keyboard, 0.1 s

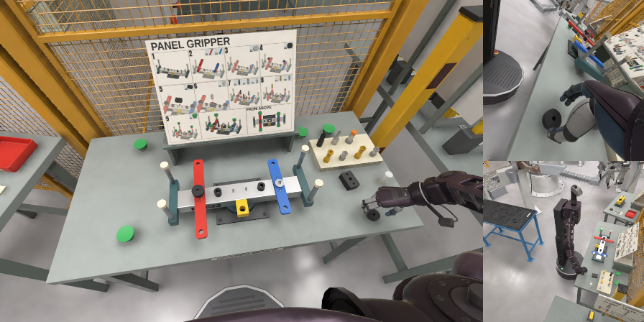R 418 656 268, 0 100 0, -98 0 21, 52, tips 13 7 104, 20 72 105, 5 71 105, -9 34 56, -18 33 49. Base. Head -8 55. Camera 692, 0 82 57, 100 0 0

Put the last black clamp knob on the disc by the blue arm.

> d1 f12 w1 x7 thumb 0 6 0 index 0 -6 0 middle 0 -4 0
